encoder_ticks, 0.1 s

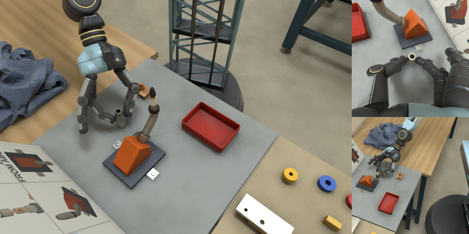R joints 64 64 50 125 -2 -6 6, 668 -56 46, 52 46 -72, 70 -71 5, 20, tips 0 -21 175, 30 94 176, 0 23 178, -30 94 176. Torso joints 563. Camera 1002 202 564, -57 -18 -80, -31 95 1
2779,2772,2615,3474,2025,1982,2120,20,0,-21,175,30,94,176,0,23,178,-30,94,176,563

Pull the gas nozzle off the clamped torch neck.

2784,2752,2624,3480,2036,1991,2130,25,0,-26,175,30,101,173,0,25,178,-30,101,173,563
